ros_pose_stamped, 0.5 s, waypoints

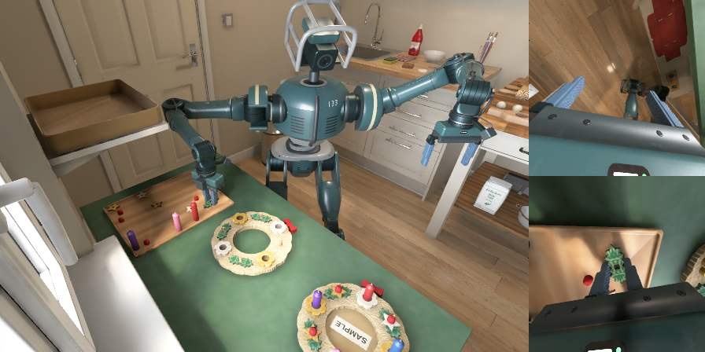R 319 -387 17, 0 0 -100, 55 83 0, 25. L 408 349 236, 0 0 -100, 0 -100 0, 110. Base. Camera 1138 -190 705, -82 0 -58, 0 100 -1
right_pose: {position: {x: 0.3185, y: -0.3871, z: 0.0173}, orientation: {x: -0.290, y: -0.957, z: -0.001, w: 0.001}}
right_gripper: {position: 0.0252}
left_pose: {position: {x: 0.4079, y: 0.3490, z: 0.2365}, orientation: {x: -1.000, y: -0.001, z: 0.000, w: 0.000}}
left_gripper: {position: 0.1100}
base: {forward: 0.0000, left: 0.0000, turn_left: 0.000}

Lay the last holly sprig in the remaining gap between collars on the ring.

right_pose: {position: {x: 0.3319, y: -0.3727, z: 0.0383}, orientation: {x: -0.286, y: -0.958, z: -0.001, w: 0.001}}
right_gripper: {position: 0.0161}
base: {forward: -0.0002, left: 0.0001, turn_left: 0.000}
